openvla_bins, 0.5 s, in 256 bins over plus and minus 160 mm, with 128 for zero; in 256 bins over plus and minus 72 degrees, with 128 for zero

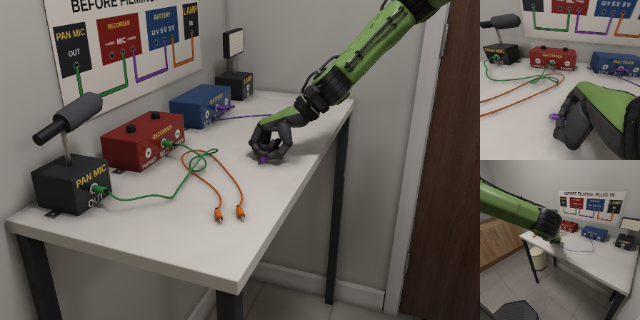R 57 2 1005, -26 97 0, -82 -22 53, 0, tips 17 37 106, 19 54 105, 7 43 73, -10 40 66. Base. Camera 419, -2 -91 -41

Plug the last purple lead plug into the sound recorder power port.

124 131 131 126 127 129 0 128 128 128 128 130 129 128 128 129 128 128 128 128 128 128
